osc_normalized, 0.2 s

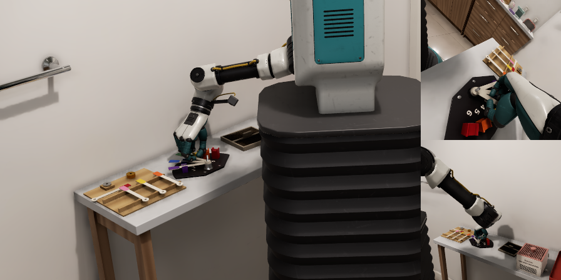R 360 -436 20, 1 0 -100, 57 82 1, 0, tips 18 34 107, 19 56 108, 7 43 68, -10 41 61, -21 40 55. Base. Camera 80 1389 840, 12 -92 -38, -99 -9 -9

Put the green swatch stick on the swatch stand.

[0.000, 0.000, 0.000, 0.000, 0.000, 0.000, 0.99, 0.001, -0.026, 0.007, 0.000, 0.015, 0.004, 0.000, 0.000, 0.000, 0.000, 0.000, 0.000, 0.000, 0.000, 0.000, 0.000, 0.000, 0.000]
